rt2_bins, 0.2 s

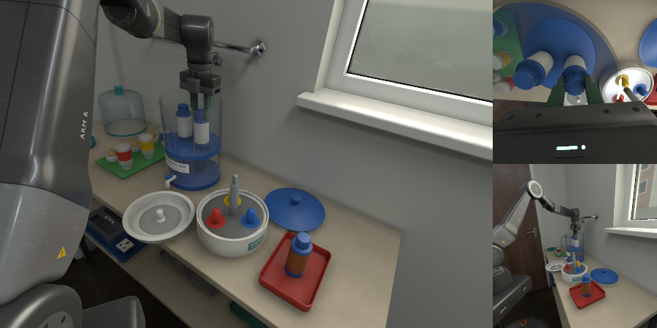R 389 544 993, 0 0 -100, 70 -72 0, 31. Base. Camera 230 -166 1297, 35 76 -55, 93 -37 8

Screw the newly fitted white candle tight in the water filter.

0 128 127 128 129 128 45 255 128 128 128
